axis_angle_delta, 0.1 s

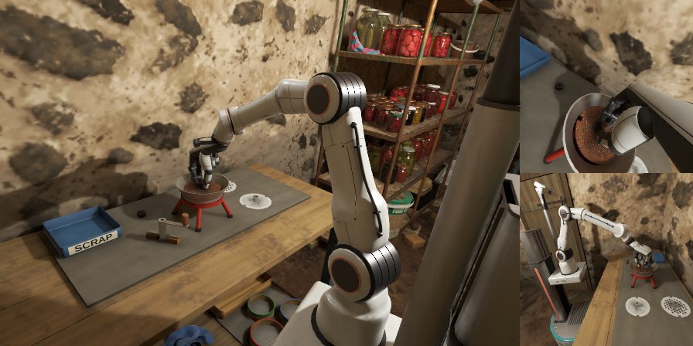R 695 -214 149, 0 0 -100, 95 -31 0, 16, tips 22 47 176, 33 85 177, 8 86 177, -14 60 81, -31 59 73. Base. Camera -15 600 662, 46 -80 -39, -85 -53 8

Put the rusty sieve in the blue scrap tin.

position: 0.1 0.0 4.8; rotation: 0.04 0.99 0.12 0.1; gripper: 0.2; thumb: 0.0 1.1 -0.3; index: 0.0 -0.3 -0.1; middle: 0.0 -0.6 -0.2; ring: 0.0 0.2 -0.2; little: 0.0 0.0 -0.1
base: 0.0 0.0 0.0
